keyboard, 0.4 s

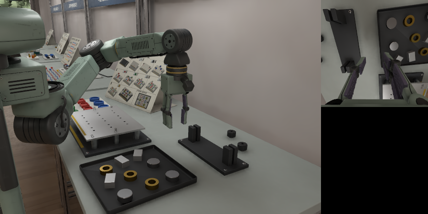R 47 306 804, 0 100 0, -91 0 -42, 46. Base. Camera 1305, 0 31 95, 100 0 0

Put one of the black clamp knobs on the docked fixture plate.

> d74 f5 w54 q1
